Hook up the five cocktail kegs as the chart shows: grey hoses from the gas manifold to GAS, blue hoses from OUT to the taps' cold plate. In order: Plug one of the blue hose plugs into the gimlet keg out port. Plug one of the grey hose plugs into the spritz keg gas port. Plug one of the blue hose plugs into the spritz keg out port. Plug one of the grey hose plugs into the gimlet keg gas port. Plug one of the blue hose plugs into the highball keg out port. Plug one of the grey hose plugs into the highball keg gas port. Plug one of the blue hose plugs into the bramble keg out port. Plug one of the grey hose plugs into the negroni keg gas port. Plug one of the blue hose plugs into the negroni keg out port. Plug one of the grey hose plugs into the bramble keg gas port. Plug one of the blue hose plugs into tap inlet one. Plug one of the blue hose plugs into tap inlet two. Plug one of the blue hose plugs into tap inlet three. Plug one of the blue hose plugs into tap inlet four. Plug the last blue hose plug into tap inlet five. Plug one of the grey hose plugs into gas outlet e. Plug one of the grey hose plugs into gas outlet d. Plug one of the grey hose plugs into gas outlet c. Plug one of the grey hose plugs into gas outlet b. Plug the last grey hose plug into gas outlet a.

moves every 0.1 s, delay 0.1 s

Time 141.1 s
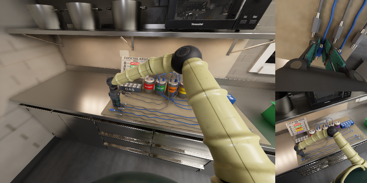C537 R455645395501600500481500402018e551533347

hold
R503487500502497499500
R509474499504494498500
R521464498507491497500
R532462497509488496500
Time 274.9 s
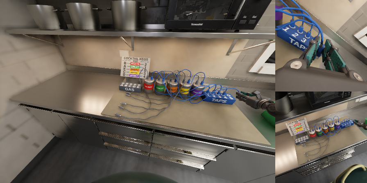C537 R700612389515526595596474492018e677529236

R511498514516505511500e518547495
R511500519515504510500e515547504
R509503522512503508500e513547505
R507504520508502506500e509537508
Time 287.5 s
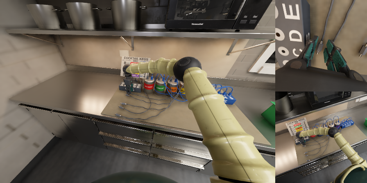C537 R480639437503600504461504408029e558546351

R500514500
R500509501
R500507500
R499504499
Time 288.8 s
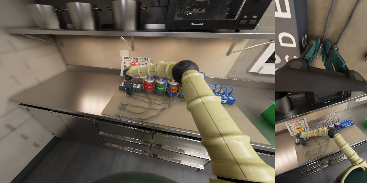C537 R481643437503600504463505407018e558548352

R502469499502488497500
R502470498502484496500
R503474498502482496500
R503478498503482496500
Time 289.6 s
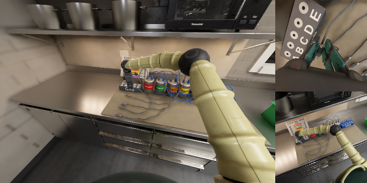C537 R483624436510598516511515402018e562534347

R504489498505483495500
R504491498505483495500
R503492498506483495500
R503493497506484494500
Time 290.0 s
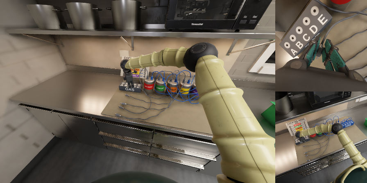C537 R485620435512596527537521409018e565529345

R503493497507484494500
R504493497508484494500
R504494497508484494500
R504495497508485494500
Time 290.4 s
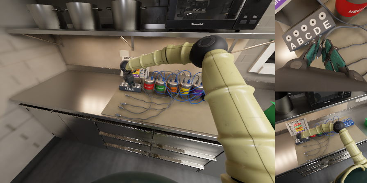C537 R487617434512591540559526424018e568523342

R503495497509485493500
R504495497510486493500
R504495497511487493500
R504495497511487492500e503486492
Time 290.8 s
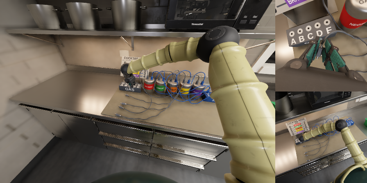C537 R488615433511583555576529442018e570516338

R504495497512488491500
R504496498512489492500
R504496497513490491500
R505495497514492491500
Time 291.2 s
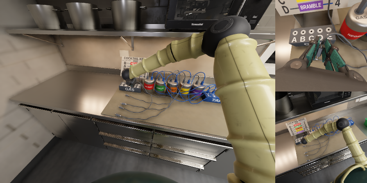C537 R490614432510570571588527461018e569510335

R506495498515494490500
R506496498515496490500
R505497498515498489500
R506497500515500489500
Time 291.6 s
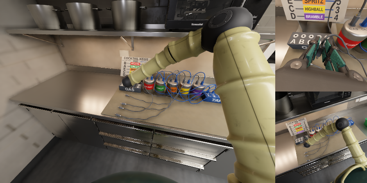C537 R493612432514550585594521473018e564507333

R505497502515502489500
R507497504515504489500e468503502
R507499506514507489500
R507499509514508489500
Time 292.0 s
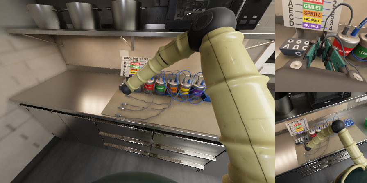C537 R496610433524528593595512471018e552508334

R508500515513510489500e474523513
R510502521511511489500e483533518
R510507528510511490500e488540521
R509510532508509491500e495545523
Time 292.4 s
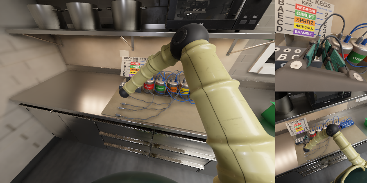C537 R499611442541507591591503459018e543520340

R508512531505507494500e498540519
R508513526503504497500
R505511519
R503508512501500499500
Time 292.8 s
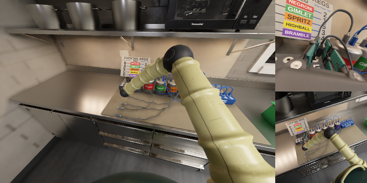C537 R502616453548500588588501452018e542534346

R501505506
hold
R500500500499500500500
hold
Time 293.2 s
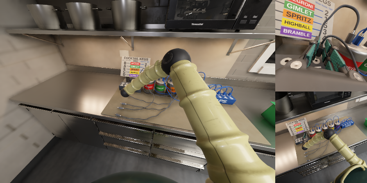C537 R503618455548499588588500452018e542536347

R501499500
hold
hold
hold
R499499500
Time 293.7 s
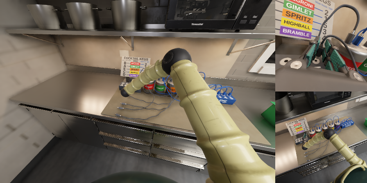C537 R503617455548500588588500452018e542535347

R498499500
hold
hold
hold
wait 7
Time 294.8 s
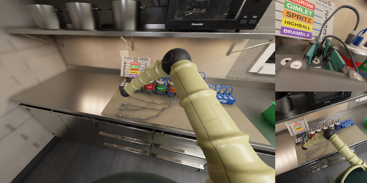C537 R502617455548500588588500452018e542535347

hold
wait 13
R501502501
R502505502
R501506501
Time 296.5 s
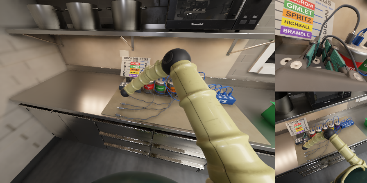C537 R503618455548500588588500452018e542536347

R500505500
R500504500
R500503500
R500503500
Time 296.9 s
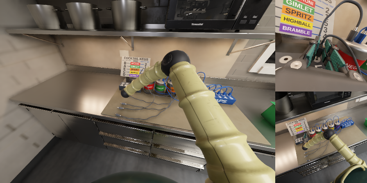C537 R503620456548500588588500452018e542538348

R500503500
R500505500
R500506500
R500505499
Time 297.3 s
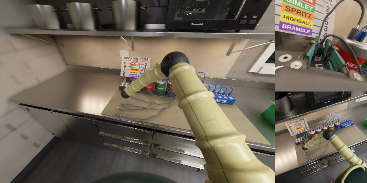C537 R503622456548499588588500452018e541539348

hold
hold
R500507499
R500511499
R499514499
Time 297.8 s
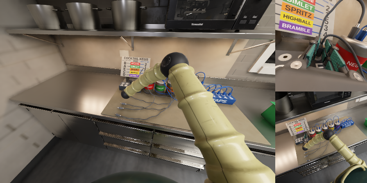C537 R503623456548499588588500452018e541541349

R499513499
R500513499
R500510500
hold
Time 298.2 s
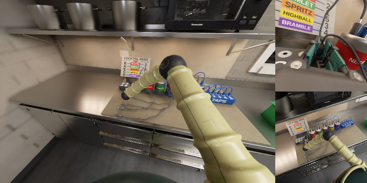C537 R503625456548497588588500452018e540543350

hold
R501504500
R501501500
R501499500
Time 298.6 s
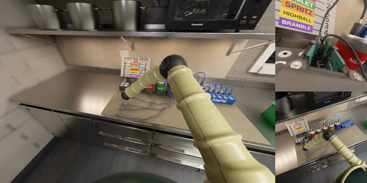C537 R503625456548498588588500452018e541542349

R501498500
hold
R501497499
hold
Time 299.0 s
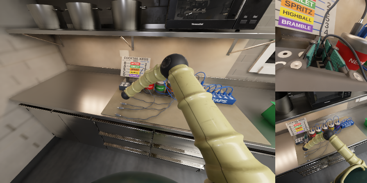C537 R503625455547500588588500453018e542541349

hold
R501498499500500500511
hold
R500498499
hold
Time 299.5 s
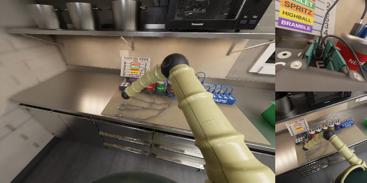C537 R503624456547500588588501453029e542541349

R495500494e494498499
R490500483e496495498
R484498472499496501500e512494499
R481496464497491503500e522486497
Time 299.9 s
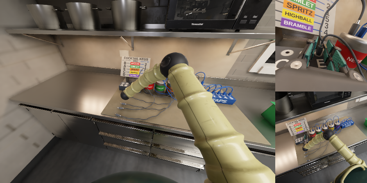C537 R500624451547500588588500453029e543539348

R482495464495487504500
R484494469493485504500
R486495475492484505500
R489496479491484505500
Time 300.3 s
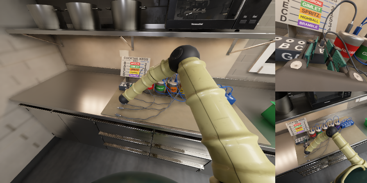C537 R493622437529510595596502471029e553529345

R492496481490484505500
R493496482489484504500
R492496482489484504500e533479488
R492496482488484504500
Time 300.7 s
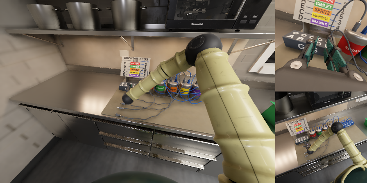C537 R490621428505526596600506493029e566520341

R493496481487485503500
R494497480486486502500
R494497480485487502507
R493496479483488502500e515476481
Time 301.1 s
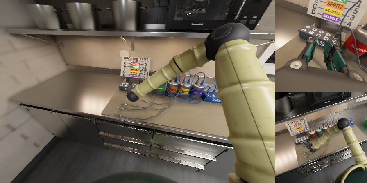C537 R487621420485543589599510512030e578513335

R492496476482491501500e501470479
R491497474481495499500e486465477
R491498473481500498500e469461475
R491498474482505498500e456459473
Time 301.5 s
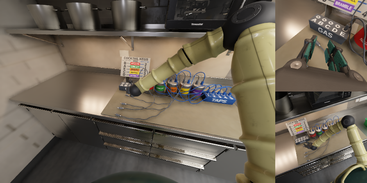C537 R484619410477564573597514518036e574499326

R492498475484510498500
R493499478487514498500
R494500480489516498500
R494501483491517498500
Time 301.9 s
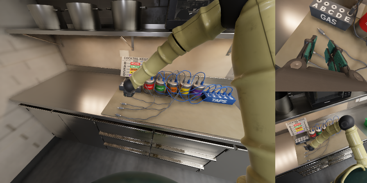C537 R481619400489579561599514500036e557488317

R494501484492518499500
R495501485494519499500
R495501487495519500500
R495502487495519501500
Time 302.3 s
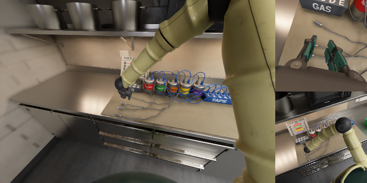C537 R479619393505584553595512472036e548487316

R496502488496519501500
R496501489496518501500
R495502488497518502500
R495502489497519503500
